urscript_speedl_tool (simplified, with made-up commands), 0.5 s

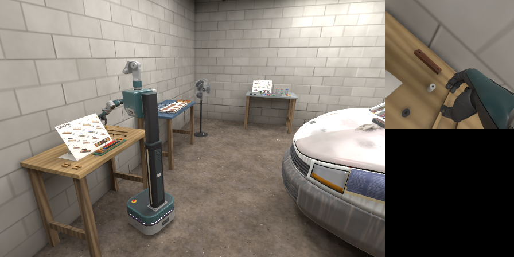R -911 651 1996, -1 100 -3, -98 0 19, 37, tips 15 22 125, 23 74 126, 6 72 125, -10 40 66, -21 39 59. Base. Camera 768, 0 33 94, 100 0 0

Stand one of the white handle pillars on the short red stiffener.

speedl(in_tool([-0.103, 0.189, 0.049, 0.03, -0.04, -0.56]), a=5)
rq_move(184)
set_thumb([0.000, 0.010, 0.000])
set_index([0.000, -0.011, -0.001])
set_middle([0.000, -0.010, -0.001])
set_ring([-0.001, -0.001, 0.002])
set_little([0.001, 0.000, 0.003])
set_base([0.000, 0.000, 0.000])
